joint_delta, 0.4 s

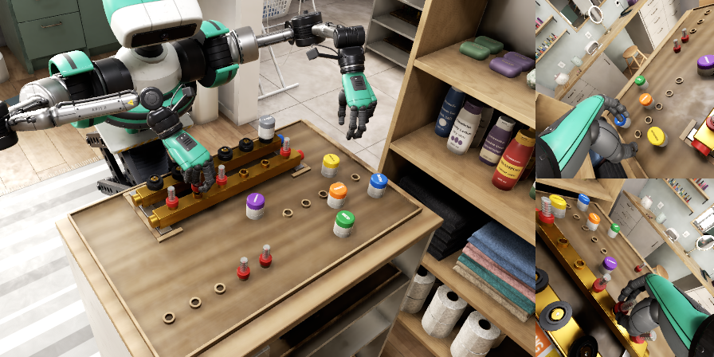R joints 131 53 -94 126 81 -72 56, 484 -83 959, 0 0 -100, 94 35 0, 19, tips 15 31 123, 24 64 125, 5 66 125, -10 43 56, -22 42 51. L joints 136 70 -97 98 97 -73 11, 575 307 1023, 0 -1 -100, -94 33 0, 47, tips 15 -16 124, 24 -78 125, 6 -78 125, -10 -40 66, -21 -39 59. Torso joints 131. Base. Camera 1216 -487 1707, -57 49 -66, 60 80 6

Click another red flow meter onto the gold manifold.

R492501495504488505504485t503526489i498489497m500484493r500500499l500500500 L500500500500500500500501t500500500i500500500m500499500r500500500l500500500 B500500500
